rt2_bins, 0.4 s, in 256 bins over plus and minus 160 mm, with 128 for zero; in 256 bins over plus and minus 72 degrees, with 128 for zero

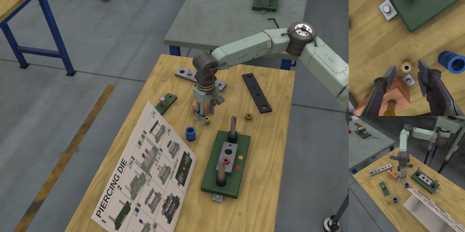R 760 -34 53, 0 0 -100, 55 83 0, 45. Base. Camera 520 863 1048, 26 -63 -73, -95 -30 -8

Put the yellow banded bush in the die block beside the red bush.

0 128 129 114 128 128 128 244 128 128 128
